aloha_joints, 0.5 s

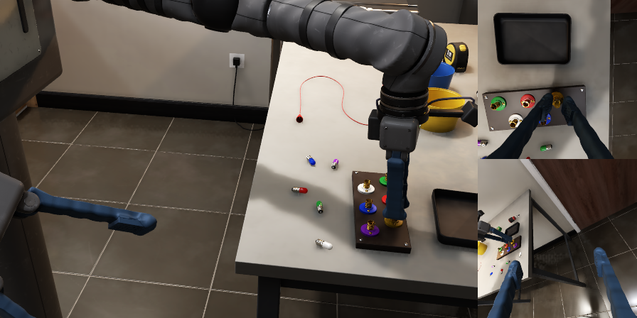R joints -23 58 42 142 96 -82 -115, 438 -369 171, 75 28 -60, 1 -91 -42, 124. L joints 84 -5 -75 30 105 -105 -122, 717 6 46, 10 -3 -99, -16 -99 2, 16. Camera 624 -707 547, -18 83 -53, 98 22 1
[1.464, -0.096, -1.315, 0.519, 1.833, -1.825, -2.133, 0.13, -0.404, 1.009, 0.734, 2.476, 1.671, -1.430, -2.008, 1.00]

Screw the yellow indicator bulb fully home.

[1.484, -0.095, -1.384, 0.507, 1.898, -1.799, -0.930, 0.13, -0.405, 1.009, 0.735, 2.476, 1.671, -1.430, -2.009, 1.00]
